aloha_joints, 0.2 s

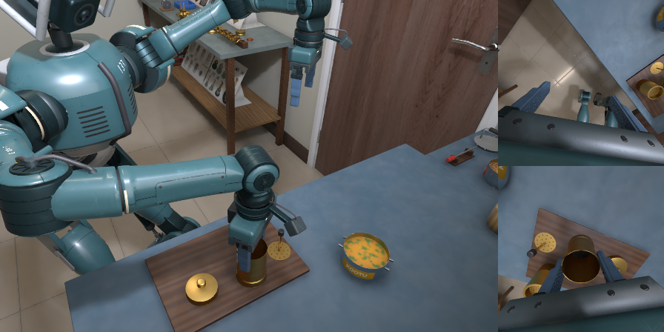R joints 103 25 -106 74 -76 84 -132, 551 -134 848, 0 0 -100, 0 -100 0, 59. L joints 126 41 -112 79 115 -98 34, 508 268 1005, 0 0 -100, 0 -100 0, 110. Torso joints 252. Base. Camera 710 -527 1397, -31 72 -62, 91 41 2
[2.192, 0.721, -1.949, 1.378, 2.007, -1.710, 0.600, 1.00, 1.792, 0.429, -1.842, 1.300, -1.331, 1.458, -2.308, 0.53, 0.252, 0.000, 0.000, 0.000]

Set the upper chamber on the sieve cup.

[2.192, 0.723, -1.949, 1.381, 2.006, -1.709, 0.600, 1.00, 1.838, 0.421, -1.826, 1.295, -1.301, 1.502, -2.303, 0.44, 0.252, 0.000, 0.000, 0.000]
